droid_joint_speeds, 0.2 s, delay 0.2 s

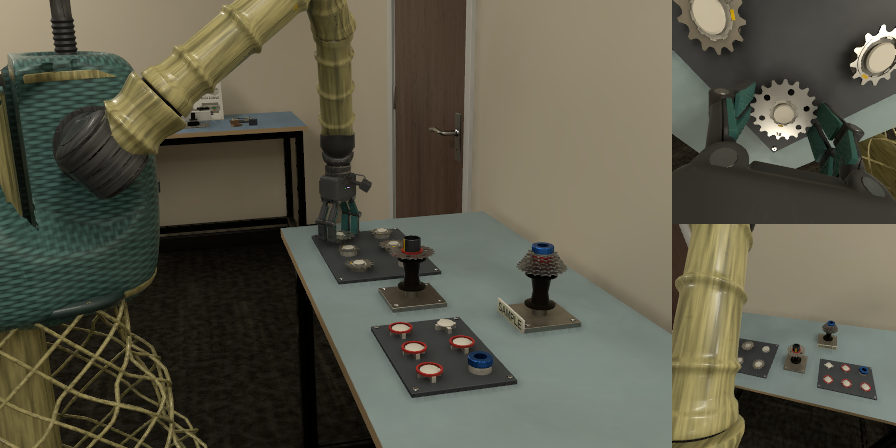R joints 131 5 32 113 -50 -35 127, 637 5 29, -1 1 -100, -89 -45 1, 79. Torso joints 616. Base. Camera -95 -1578 564, 40 87 -28, 91 -42 -3

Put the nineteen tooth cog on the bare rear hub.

[0.18, 0.27, 0.12, 0.11, -0.07, -0.22, -0.33, 0.38, 0.001, 0.000, 0.000, 0.00]
